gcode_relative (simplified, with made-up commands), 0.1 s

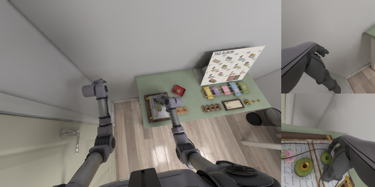R 432 -215 38, 0 0 -100, 71 70 0, 21, tips 15 21 108, 23 70 109, 5 44 69, -12 41 60, -27 39 55. L 580 240 196, 0 0 -100, -100 0 0, 96, tips 15 12 123, 26 -105 124, 5 -106 125, -16 -106 122, -40 -102 103. Base. Camera 215 -9 905, 36 -6 -93, -15 -99 0

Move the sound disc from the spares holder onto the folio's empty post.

T1 G91 G1 X0.5 Y0.0 Z-2.5 A0.2 B0.0 C0.3 S17.4
